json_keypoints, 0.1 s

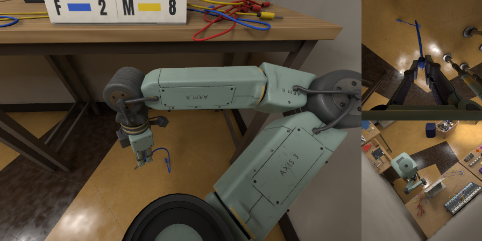R 456 108 512, -3 7 -100, -87 -49 -1, 15. Base. Head -2 47. Camera 236 -3 912, 68 -2 -73, -3 -100 0
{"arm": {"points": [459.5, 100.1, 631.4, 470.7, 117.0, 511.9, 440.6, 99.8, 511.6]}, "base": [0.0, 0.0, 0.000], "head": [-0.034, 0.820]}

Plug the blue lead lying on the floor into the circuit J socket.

{"arm": {"points": [460.5, 100.8, 649.4, 464.4, 114.4, 529.8, 447.0, 104.4, 529.7]}, "base": [0.1, 0.0, 0.000]}
